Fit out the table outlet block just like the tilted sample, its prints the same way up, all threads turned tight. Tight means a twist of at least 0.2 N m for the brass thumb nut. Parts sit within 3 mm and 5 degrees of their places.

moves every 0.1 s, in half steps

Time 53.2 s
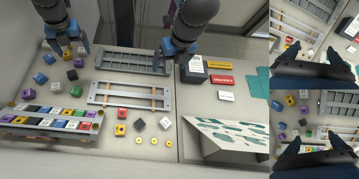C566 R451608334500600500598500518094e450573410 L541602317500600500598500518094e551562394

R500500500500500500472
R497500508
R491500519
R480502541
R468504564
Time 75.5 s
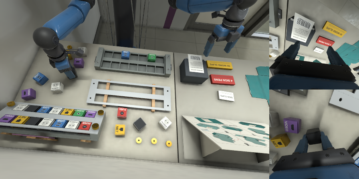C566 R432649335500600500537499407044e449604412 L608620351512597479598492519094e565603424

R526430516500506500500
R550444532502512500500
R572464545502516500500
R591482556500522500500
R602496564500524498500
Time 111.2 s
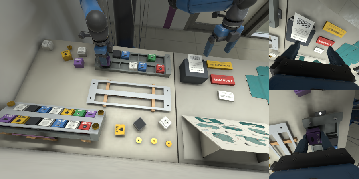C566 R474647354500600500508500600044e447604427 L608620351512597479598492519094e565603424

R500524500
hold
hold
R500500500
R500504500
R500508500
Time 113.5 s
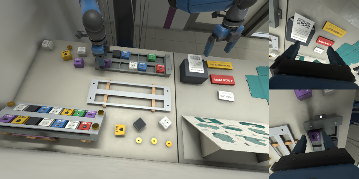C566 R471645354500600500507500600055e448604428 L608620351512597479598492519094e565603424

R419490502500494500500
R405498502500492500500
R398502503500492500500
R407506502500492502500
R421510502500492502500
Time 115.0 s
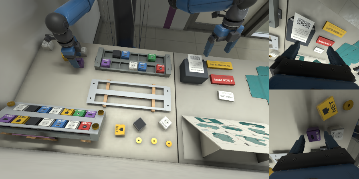C566 R436652354500600500496500600066e453603432 L608620351512597479598492519094e565603424

R500522500
R500510500
hold
hold
hold
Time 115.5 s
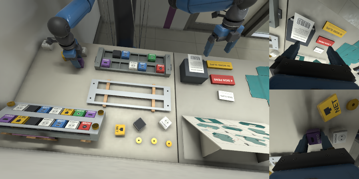C566 R436655354500600500496500600044e453603432 L608620351512597479598492519094e565603424

hold
hold
R500480500
R502458500
R514440500
R532432503
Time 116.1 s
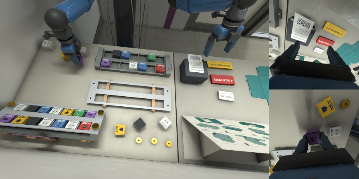C566 R437647354500600500496500600044e453603432 L608620351512597479598492519094e565603424

R562444505500502500500
R590464507
R612482510500502498500
R626494512500504498500
R631500513500504498500
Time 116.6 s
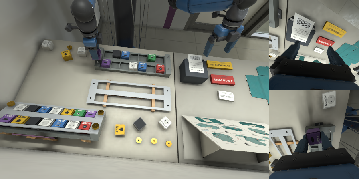C566 R466638357499600499499501600044e448604431 L608620352512597479598492519094e565603424

R633502514500504498500
R634502512500504498500
R634500512502504498500
R633500514502504498500
R635500514500504498500
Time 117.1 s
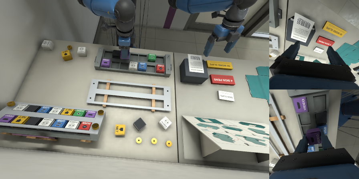C566 R503638361499600500502500600044e451604418 L608620351513597479598492519094e565603424

R636500512501506496500
R634500512
R634500512500504498500
R630500511500504498500
R612500510500504498500
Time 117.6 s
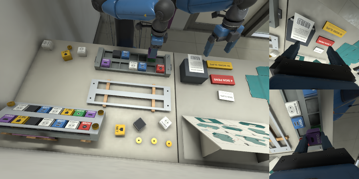C566 R539638364500600500507500600044e471601405 L608620351513597479598492519094e565603424

R590504509
R558522505
R528540502500502500500
R510546499
R502540498
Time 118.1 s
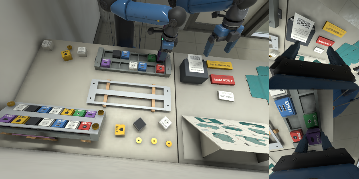C566 R550646365499600500508500600044e481598403 L608620351512597479598492519094e565603424

R500524500
hold
R500500500
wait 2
R498504500
R498508500
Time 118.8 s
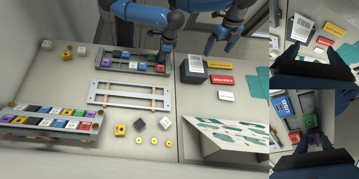C566 R550649365500600500508500600044e480598403 L608620351512597479598492519094e565603424

R500510500
R500510502
R500510500
R500510500
R500510500
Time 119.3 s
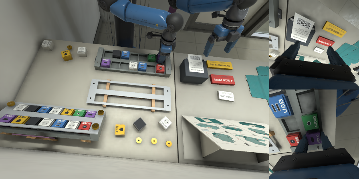C566 R550652365500600500508500600044e480598403 L608620351512597479598492519094e565603424

R500510500500500500511
hold
R500500500
hold
hold
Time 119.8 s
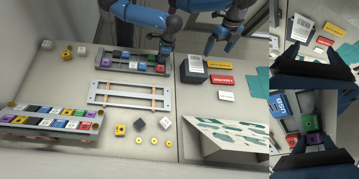C566 R550653365500600500508500600055e480598403 L608620351512597479598492519094e565603424

hold
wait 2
R500482500 L496500497500492502472
R496460497500500500511 L490500497497482504500
R483446489 L483498493495468507500
R466444481 L475498488494452513500
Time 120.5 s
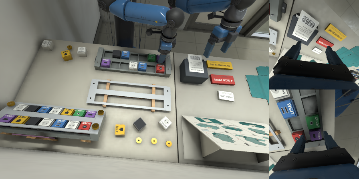C566 R547644363500600500508500600066e479598403 L605620350512597478593497537077e565603424

R444460466 L470500485491440517500
R424480452 L464500483491432519500
R411494444 L462500482491428519500
R409498442 L464500483491428519500
R415500447 L468500485491436517500
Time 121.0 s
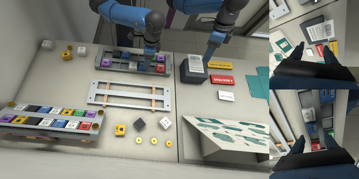C566 R525640349500600500508500600066e469601402 L596620346510597478550515585066e563603423

R428502455 L474500486494446515500
R450500468 L481500491496460512500
R470500481 L489500494497476508500
R485500490
R496500497 L500498500500498500500
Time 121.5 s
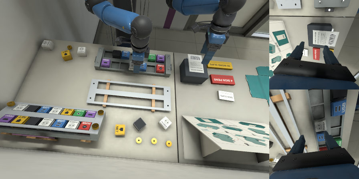C566 R515640343500600500508500600066e465601402 L592620344509597477525520595066e563603422

hold
hold
B500500499
B502503493
B505509481
B509515468
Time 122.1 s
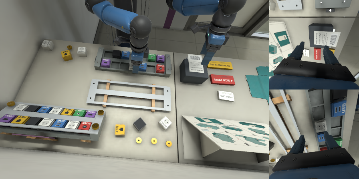C566 R514640343500600500510500600066e466601402 L591620342509597477526520594066e564603420

B512521456
B515525445
L502502498 B517529437
B519531431
B520533427
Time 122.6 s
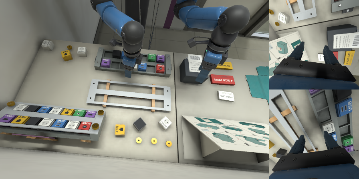C566 R506640335500600500532500595066e472601404 L581620317503597476547520586066e571603400

B521533426
B520532428
B519529433
B517527439
B514523448
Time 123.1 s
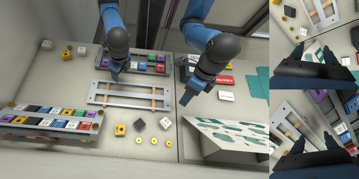C566 R494640328500600500556500583066e479601404 L561620291497597476568520570066e574603374

B510518459
B507513471
L499498504 B504508483
hold
hold
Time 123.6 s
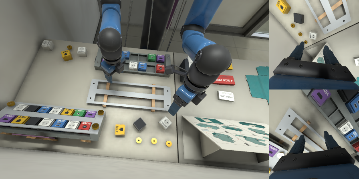C566 R489640327500600500564500577066e482601404 L553620283494597477575520563066e573603365

hold
hold
hold
hold
R489500506500496500500 L487500494500504500500
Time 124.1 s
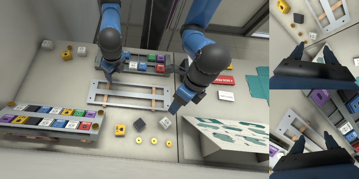C566 R489640327500600500564500577066e482601404 L553620284494597476575520563066e573603365

R474500514500488500500 L467500489500512500500
R450500527500478500500 L440500481500522498500
R425500540500468500500 L413500471501532496500
R408500549500460500500 L390510464503538494500
R399500554500456500500 L381524460505542493500
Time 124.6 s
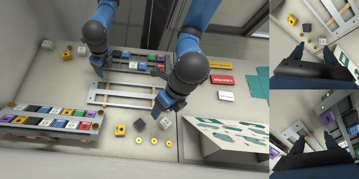C566 R473640336500600500543500590066e479603413 L534621277492598479588517544066e566600355

R403500554500458500500 L386544463514542490500
R412500550502462502500 L397558469520540489500
R416498546502464502500 L409564472518536488500
R419498545500464502500 L423566474516530490500
R419500543500464502500 L433566478513526492500
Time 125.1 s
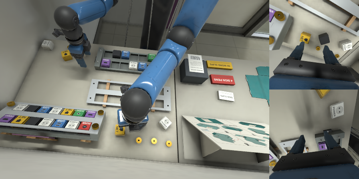C566 R449640350500600500507500600066e477604421 L506637269498600497599502512066e550588338

R410500547502462500500 L446558482507520495500
R401500554502456500500 L462546486502514498500
R403508552500458502500 L481528493500508502500
R414518546500464502500
R438528535500472502500
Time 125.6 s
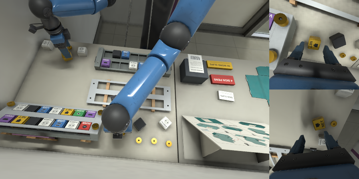C566 R424642363501600500470500595066e474604421 L497647266500600500600500500066e542580331

R461532520500482502500 L502498498500500500500
R480522509502492502500 L500500498
hold
hold
R500500500500500500500
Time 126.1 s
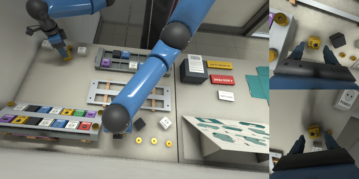C566 R418647366500600500462500593066e474604421 L497647266500600500600500500066e542580331

hold
hold
hold
R498512498500502500500 L502512502
R498526498500504500500 L501526504500502500500
R498532500 L499532504
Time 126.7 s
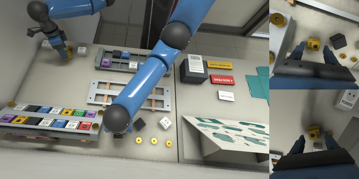C566 R418650366500600500464500593066e474604421 L498650266500600500600500500066e542580331

R498532500500500500467 L500530502500500500467
R500522500 L500520500
R500510500 L500510500
hold
hold
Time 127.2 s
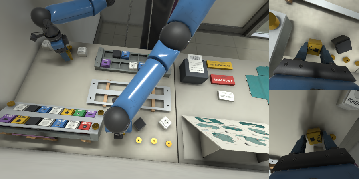C566 R418655366500600500464500593051e474604422 L497655266500600500600500500044e542579330

hold
hold
hold
hold
R502480502 L500480500
R502458500 L502460500500502500500
